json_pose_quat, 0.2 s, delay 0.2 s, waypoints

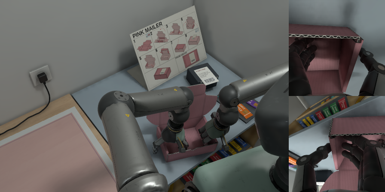R 464 -180 55, 26 -7 -96, 7 100 -5, 18, tips 0 -17 142, 23 21 145, 0 18 145, -23 18 144. L 487 3 25, 2 10 -100, 9 99 10, 91, tips 0 57 145, 23 -56 146, 0 -52 147, -23 -59 146. Base. Camera -78 323 1059, 63 -23 -74, -35 -94 0
{"right": {"position": [0.464, -0.180, 0.055], "rotation": [0.134, 0.034, 0.990, -0.029], "gripper": 0.018, "thumb": [0.000, -0.017, 0.142], "index": [0.023, 0.021, 0.145], "middle": [0.000, 0.018, 0.145], "ring": [-0.023, 0.018, 0.144]}, "left": {"position": [0.487, 0.003, 0.025], "rotation": [0.006, 0.047, 0.998, 0.049], "gripper": 0.091, "thumb": [0.000, 0.057, 0.145], "index": [0.023, -0.056, 0.146], "middle": [0.000, -0.052, 0.147], "ring": [-0.023, -0.059, 0.146]}, "base": [0.000, 0.000, 0.000]}

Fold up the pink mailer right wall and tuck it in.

{"right": {"position": [0.465, -0.179, 0.041], "rotation": [0.132, 0.027, 0.988, -0.074], "gripper": 0.001, "thumb": [0.000, -0.004, 0.138], "index": [0.023, 0.013, 0.144], "middle": [0.000, 0.013, 0.144], "ring": [-0.023, 0.013, 0.143]}, "left": {"position": [0.485, 0.005, 0.014], "rotation": [0.007, 0.048, 0.997, 0.065], "gripper": 0.102, "index": [0.023, -0.049, 0.148], "middle": [0.000, -0.062, 0.147], "ring": [-0.023, -0.058, 0.147]}}
